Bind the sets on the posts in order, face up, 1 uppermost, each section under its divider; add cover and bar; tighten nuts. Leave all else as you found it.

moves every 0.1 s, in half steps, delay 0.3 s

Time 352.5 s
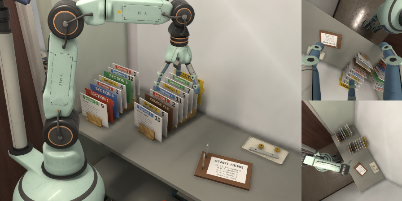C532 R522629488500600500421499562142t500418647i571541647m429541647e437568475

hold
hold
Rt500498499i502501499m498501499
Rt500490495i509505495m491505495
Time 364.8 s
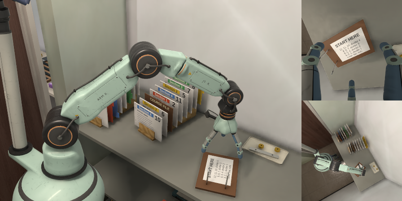C532 R573703490500600500597500526142t500420647i569540647m431540646e495603480

R434470574500492500500t500506500i490494500m509495500
R425466586500490500500t500505500i490494500m510494500
R420462592500488500500t500505500i491495500m510495500
R419462596502488501500t500507500i490494500m510495500
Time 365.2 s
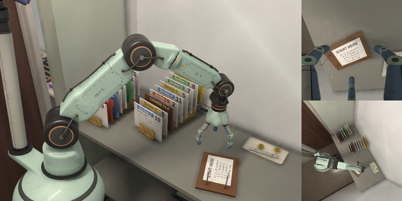C532 R564699500500600500596500529118t500432647i558533647m443533647e489598484

R418464598501488503500t500508500i490494500m510494500
R418466598501486503500t500509500i490494500m510494500
R419468596502484501500t500509500i490494500m510494500
R417470595502484501500t500509500i489494500m510494500
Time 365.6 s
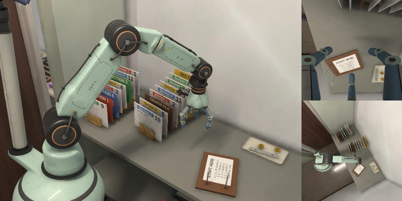C532 R546691520501600500593499537094t500440647i545526647m455526647e476588491

R416472597499484502500t500508500i489494500m511494500
R415472599499484502500t500511500i489494500m511493500
R415476599502484501500t500512500i489494500m511493500
R415478599502484501500t500513500i489493500m511493500
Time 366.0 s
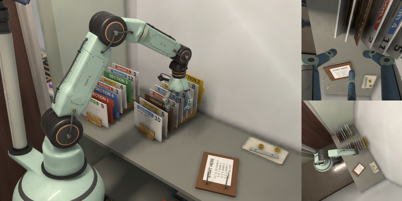C532 R525683543501600500587499549064t500453647i531518647m469518647e462582498

R415480599502484501500t500513499i490494499m510494499
R415484599502484501500t500513499i494497499m506497499
R415486599502486501500t500513500i496498500m504498500
R415488599501486503500t500504500i498499499m502499499
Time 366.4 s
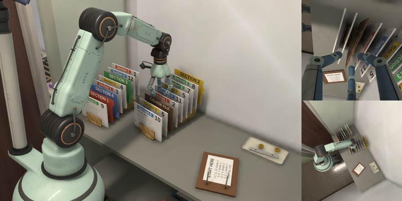C532 R506678565502600500580499560034t500468647i519511647m482510647e454581504

R413490600501484503500t500505498i490494496m510494496
R413492600502484501500t500504500i499500500m501500500
R415494599502486501500t500508497i492495496m508496496
R416498597502488501500t500516493i484490489m516491489
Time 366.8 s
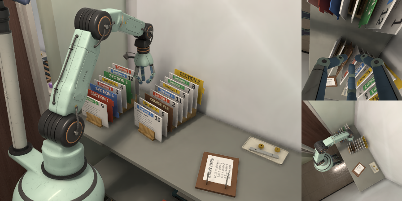C532 R487675587501600500573499569018t500479646i513508645m487507645e449584514

R419502596502488501500t500500501i504502502m496502502
R424502588502490501500
R432504580502492501500
R446506566502492501500
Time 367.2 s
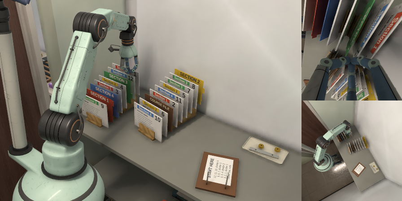C532 R468674608501600501566499576001t500489643i507502642m494503642e443592526

R459506550
R478504527500498500500
hold
hold
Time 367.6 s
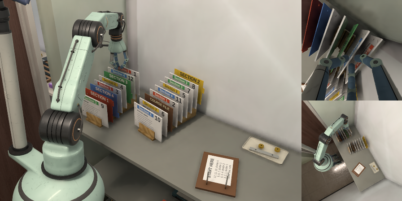C532 R456675622501600501562499579017t500483646i514508647m486508647e440600535

R503498499502500501500
hold
R500504500
R503522497503502497500
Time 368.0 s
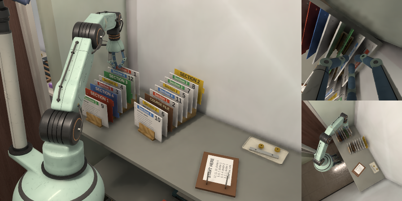C532 R455675624501600501561499579017t500483647i514508647m486508647e438603538

R507538494507504494500
R507538494506502496500
R505530498t500505500i495498500m504498500
R502516501
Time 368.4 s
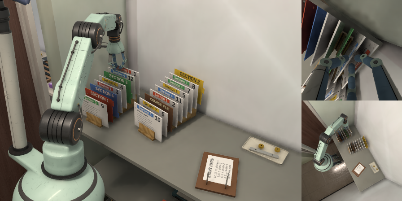C532 R455679623502600503562496578017t500483647i514508647m486508647e439602538

R499506502t500505500i495497500m505497500
Rt500505500i495497500m505497500
Rt500499500i495497500m501500500
Rt500511493i486491490m515491490
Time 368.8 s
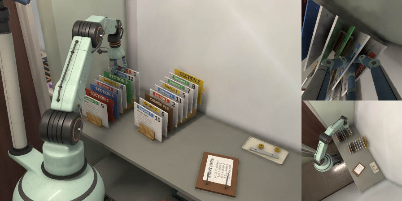C532 R456684623504600505562494578009t500488647i510506647m489507647e439602537

Rt500523485i473484477m528483477
Rt500531477i467480465m533480467
R500496500i469480468m531481470
R501480498t500529479m530480470
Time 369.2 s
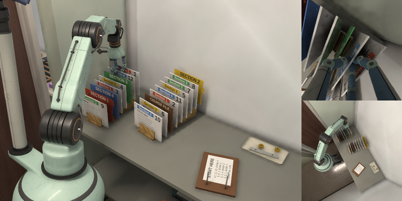C532 R456684623504600505562494578002t500489646i506505646m493505645e439602537

R499460497
R497440497
R500426496499500497500
R520418483492498492500
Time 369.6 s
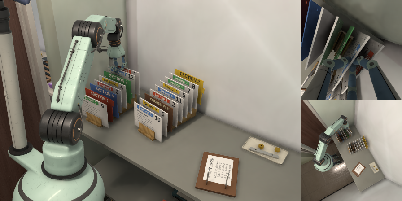C532 R456681623504600505562494578000t500490645i505505645m495505644e439601537

R544416468486494488500
R564422455479490483500i470479469m529479471
R581434445474486478500
R592456435470482479500
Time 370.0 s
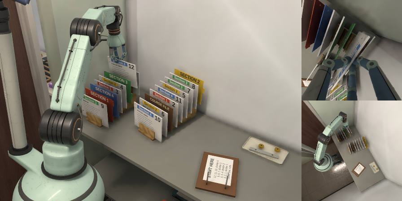C532 R459664620507600502561494579000t500490645i505505645m495505644e438598534

R596474425467480480500
R594488416463476480500
R590500405459472483500i471478469m528478471
R581512400457470484500
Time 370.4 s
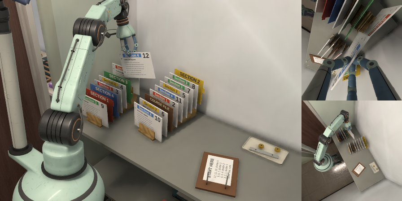C532 R477652607523596485551502586000t500490645i505504645m495504644e441598533

R574522396453468487500
R569530392453468489500
R565534391453470489500
R562538389452470491500
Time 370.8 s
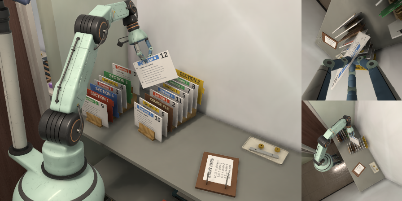C532 R499653583541583462531527591000t500490645i505504645m495504644e445592525

R557542389451470493500
R555546389454470491500
R553548388454470491500
R551550389453470493500i472477469m527478472
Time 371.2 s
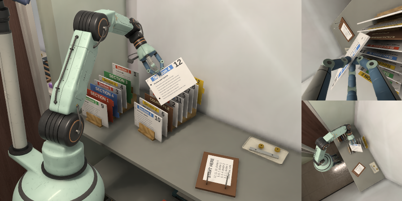C532 R513660559557563447514556582000t500490645i505504645m495504644e447587518

R552552387451470493500
R550554386454470491500
R549558388454470491500
R549560388454472490500
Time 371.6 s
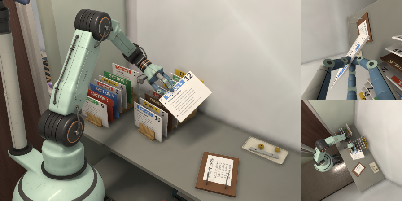C532 R524668538571543444503578563000t500490645i505504645m495504644e449585515

R549562388456474490500
R548566390460476492500
R548568390464476492500i472477470m526478473
R548570396469478491500
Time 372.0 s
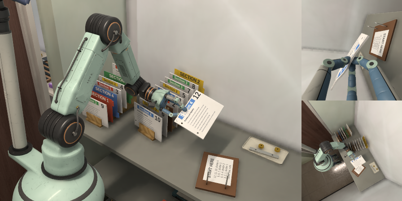C532 R538681511586515452500596529000t500490645i505504645m495504644e462591515

R545570404473482493500
R537566418476486494500
R529560436483490495500
R515546463493494497500
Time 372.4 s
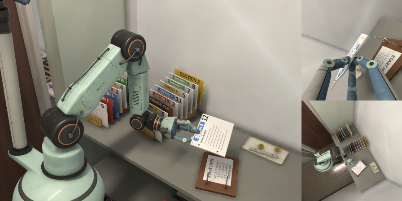C532 R549694489593498465504600506000t500490645i505504645m495504644e485609511

R503532488t500530478i473477470m525478474
R498518499
hold
hold
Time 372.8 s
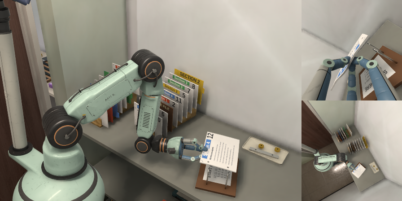C532 R553704481595493470506600499000t500490645i505504645m495504644e497622506

hold
R506510502496496498500
R511522505493492497500
R512526503491492496500m524477475
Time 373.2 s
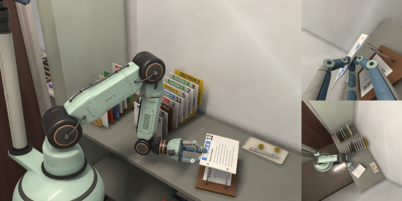C532 R553705481595494470506600499000t500490645i505504645m495504644e497623506

R509522504493494497500
R504520502
R500518500i474476471
R500518500
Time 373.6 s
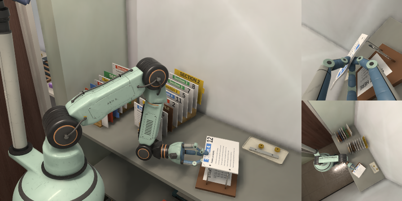C532 R555709482596490475509599494000t500490645i505504645m495504644e501628505

R500516500
R500514500
R500508500
R500504500m523477476
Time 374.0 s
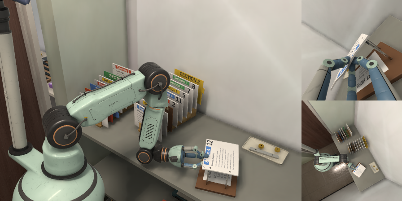C532 R555714482596489475509599493000t500490645i505504645m495504644e503634505

R498504499
R500506500
R500506500
R500504500
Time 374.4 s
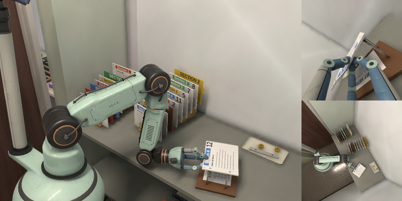C532 R555715482596489475509599493000t500490645i505504645m494504644e503636506

hold
hold
R500488500i475476472m522477477
R500474500499500497500
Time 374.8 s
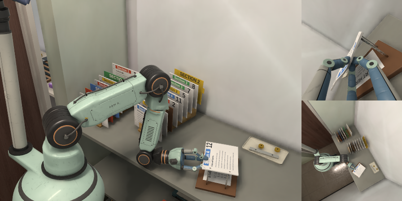C532 R555716482596490475509599493000t500490645i505504645m494504644e503637506

R499468491496500488500
R497472486494500478500
R498484488494500482500
hold
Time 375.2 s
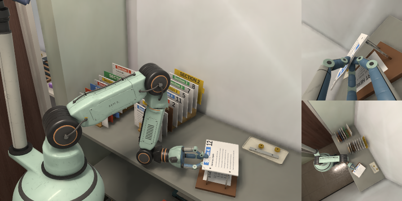C532 R555712482596487475511599492000t500490645i505504645m494504644e503634505

Rt500531477m521476477
hold
R501500503
R501506507503500508500
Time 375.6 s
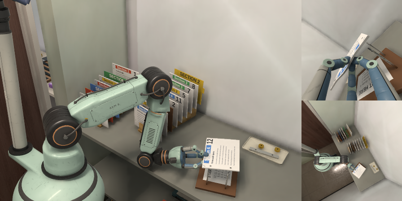C532 R555709480594478476520597489000t500490645i505504645m494504644e504637503

R502512510506500516500
R502516510506502516500i476475473m520476478
R501516507504502510500
R502514505504500506500
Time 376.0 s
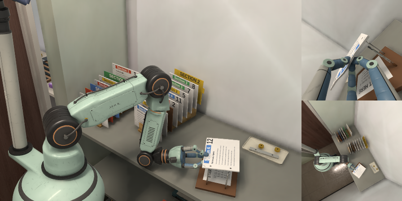C532 R555710481595482476517598491000t500490645i505504645m494504644e504636504

R501512503
R499508502
R497504501
R497502501
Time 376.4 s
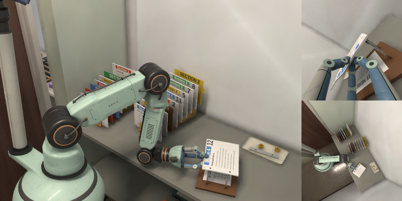C532 R556713482596489474510599494000t500490645i505504645m494504644e502634506

R497502501
R498500499i477475473m519476479
R499500497
R502502496
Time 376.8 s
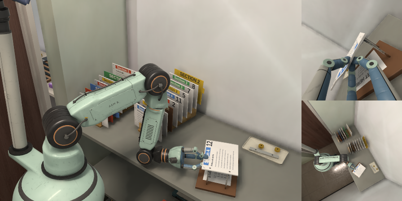C532 R555715483596489475510599494000t500490645i505504645m494504644e502635506

R503502499
R502502501
R499504502
R499506502
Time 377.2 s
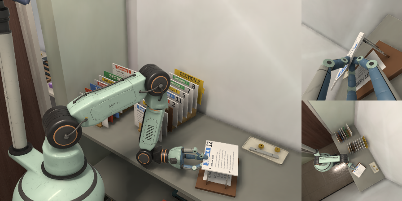C532 R555715482596489475510599494000t500490645i505504645m494504644e503635506

R500506500t500531476m518476480
hold
hold
Ri478474474
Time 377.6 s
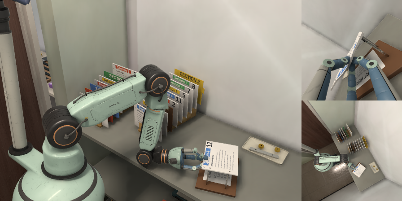C532 R555716482596489475510599494000t500490645i505504645m494504644e503636506

hold
R500498500
R500488500
R500476500500502500500
R497466497498506499500
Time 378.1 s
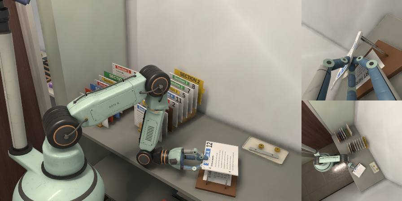C532 R555716482596489475510599494000t500490645i505503645m494504644e503636506

R494464493496508498500
R496476494496506498500
Rm517476481
R500498500500502500500
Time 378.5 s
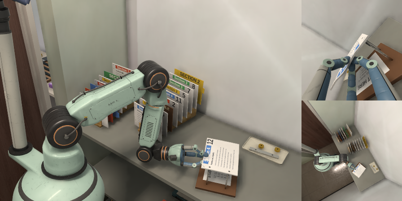C532 R555710482595489472510599493000t500490645i505503645m494504644e501632506

hold
R500500500
R500502500
R501514507499498502500
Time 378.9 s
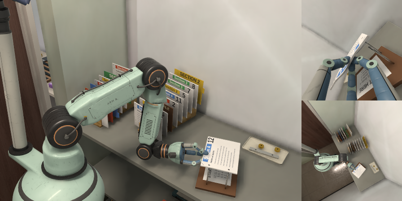C532 R555708481595488470510599492000t500490645i505503645m494503645e500629507

R504526512
R502528510
R501522503
R500514500
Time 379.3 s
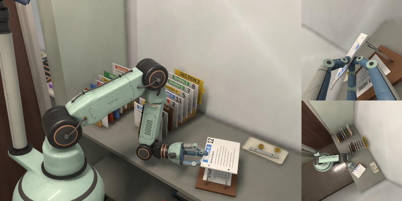C532 R555711482595489471509599491000t500490645i505503645m494503645e501632508

R500508500
R500506500
R500506500
R500506500
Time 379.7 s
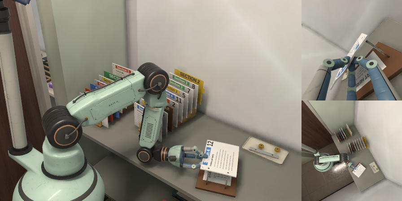C532 R555715483595489471509599492000t500490645i505503645m494503645e501635508

R500504500
R500502500
hold
Rt500532475i479474474
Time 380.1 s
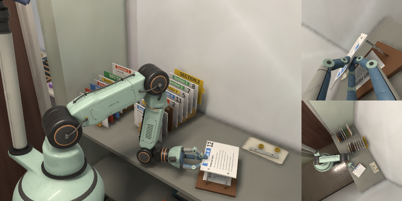C532 R555716483595489471509599492000t500490645i505503645m494503645e502636508

hold
R500502500
R500508500500500504500
R500516500503500508500
R497522501505500513500
R497528501506500518500
R500530500507500520500
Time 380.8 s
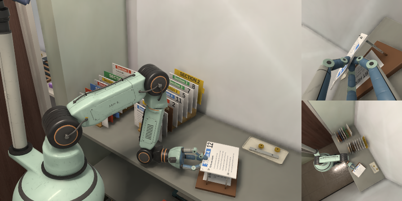C532 R555717483595490471508599492000t500490645i505503645m494503645e502637508

R500530500507500520500
R500522500505500515500
R500516500502500510500t500526482i480481481m516484486
R500508500502500505500t500509495i494493495m505494496
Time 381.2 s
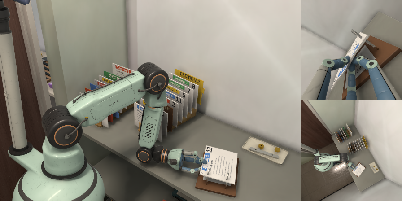C532 R555724483595505471494600496000t500490645i505503645m494503645e501634508

Rt500499500i501500500m499500500
Rt500497500i503501500m497501500
Rt500497500i503502500m496501500
Rm497501500
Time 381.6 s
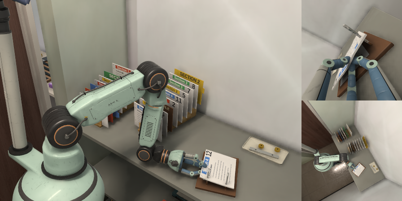C532 R555727483595512471487599498002t500488646i506504645m494504645e501633508

hold
Rt500499500
R497500501
R490500504
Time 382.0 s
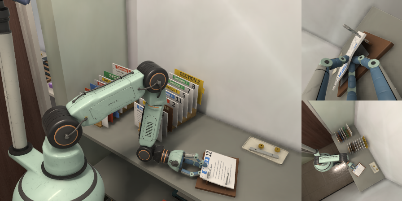C532 R555727483595512471487599498008t500485646i509506645m491506645e501633508

R478498506i502501500m498501500
R463492511t500501500i503501500
R454484516502502501500m498501500
R456470516509508504500t500500501i503501501m498501501
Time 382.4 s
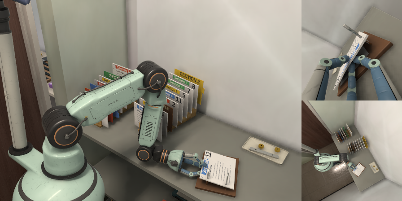C532 R554727483595512471487599499010t500484646i509506645m490506645e500633509

R464456518517514507500t500499501m498501501
R473444519524520510500t500498501i502501501m498501502
R478436521532526511500m498501501
R482430527536532513500t500499500
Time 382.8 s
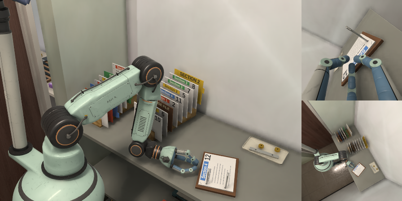C532 R544722486594515468485599504014t500485646i513507646m488507645e492624516

R483426534540536514500
R484428543540536514500
R484428554540536513500
R486434566538536512500
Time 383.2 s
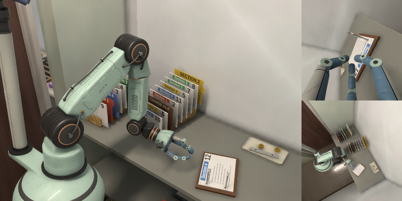C532 R539710490585530457481594527017t500483647i514508646m486508647e480605514

R484442574538538512500
R484448584538540512500
R484456591537540511500
R482462594537538509500
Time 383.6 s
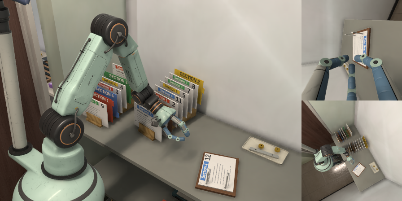C532 R535695501568552448484580558017t500483647i514508646m486509647e462586506

R482468599537540509500
R481472603537542511500
R481480603535542510500i501500500
R483484602535540510500
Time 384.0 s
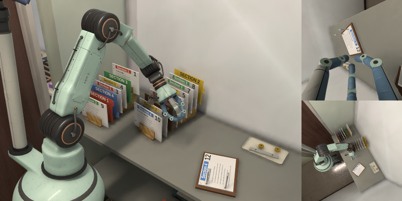C532 R530686521548572449499558581017t500483647i514508646m486509647e457583505

R484488600535540510500
R484492595536542508500
R486496590534542508500
R486500585535542510500
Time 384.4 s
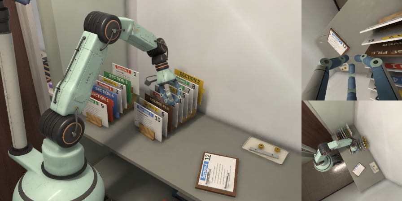C532 R524681547525589462526532591018t500483647i515508646m486509647e459587511

R487502577535542510500
R492504566531538509500
R493506558527534507500
R495508543521528507500
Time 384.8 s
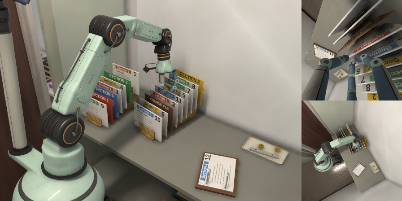C532 R520679566511597478549514586018t500483647i515508646m486509647e461591515

R495508533517522505500
R498506516510512502500
R500502504504504502500
hold
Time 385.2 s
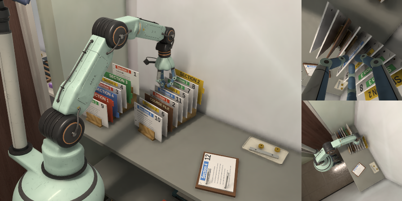C532 R517680580502600498570500571018t500483647i515508646m486509647e464593517

hold
hold
hold
R504524495504502495500
